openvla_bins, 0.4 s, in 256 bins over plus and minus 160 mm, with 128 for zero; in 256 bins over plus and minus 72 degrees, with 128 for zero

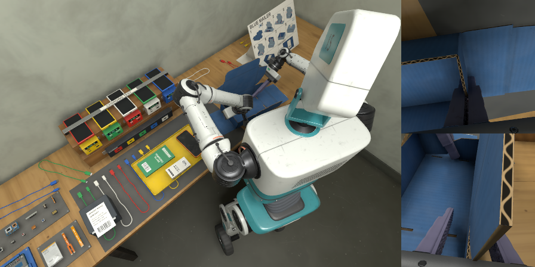R 283 -236 1329, -62 69 37, -52 -72 47, 53. L 140 -97 1264, -21 14 97, -86 45 -25, 2. Base. Camera 1049, -1 -52 -85

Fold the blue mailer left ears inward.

128 128 128 127 128 128 252 128 128 128 128 128 128 0 128 128 128
